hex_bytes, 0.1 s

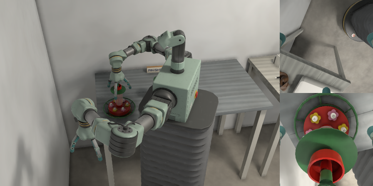R -165 1183 1577, 0 100 0, 79 0 -61, 142, tips 0 -82 147, 71 41 147, -71 41 147. L -246 1036 945, 0 100 0, 36 0 93, 142, tips 0 82 147, 71 -41 147, -71 -41 147. Base. Camera 1352, -1 61 79, 100 2 0

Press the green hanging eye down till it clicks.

8007FC848800800800000800800800800800800800800800800800800800800800000800800800800800800800800800800800800
